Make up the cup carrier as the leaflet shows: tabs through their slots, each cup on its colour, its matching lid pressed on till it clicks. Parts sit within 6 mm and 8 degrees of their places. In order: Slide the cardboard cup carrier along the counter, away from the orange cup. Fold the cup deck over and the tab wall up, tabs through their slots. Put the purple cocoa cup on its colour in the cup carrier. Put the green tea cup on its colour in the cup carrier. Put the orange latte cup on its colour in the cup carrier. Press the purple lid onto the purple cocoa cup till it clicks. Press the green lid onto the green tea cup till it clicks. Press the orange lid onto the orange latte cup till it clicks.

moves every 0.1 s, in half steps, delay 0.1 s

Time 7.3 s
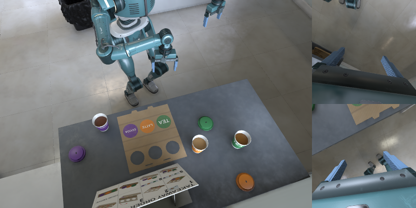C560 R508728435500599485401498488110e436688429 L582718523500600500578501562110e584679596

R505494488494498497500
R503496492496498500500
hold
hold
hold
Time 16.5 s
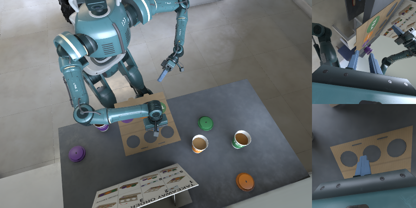C560 R498752351504599487404500471000e421698349 L500752434447538425516417446030e535701544

R517502473506500501500 L499544487458500487500
R526502461510500502500 L500558485448498485500
R530502456512498503500 L502560486442498483500
R531504450512498503500 L505556479444498484500
R531506450512500503500 L508550467453498484500
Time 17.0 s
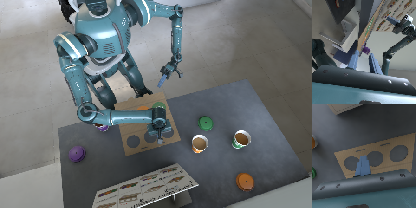C560 R502753343502600493405500470000e426697351 L500763432449516415507403477030e525719544

R527514457510500502500 L512532454470498488500
R518524470506500501500 L513512448487500495500
R509532482 L516500444
R504534493 L516500444500500500470
R500526498500500500500 L512500460
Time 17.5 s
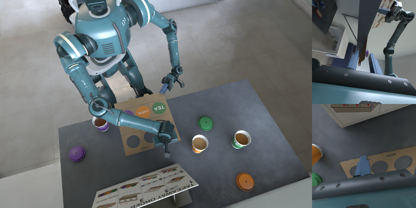C560 R508757334500600500405500470000e437696357 L503770420451499413500400501030e517735532

L507500481
hold
hold
R500500500
hold
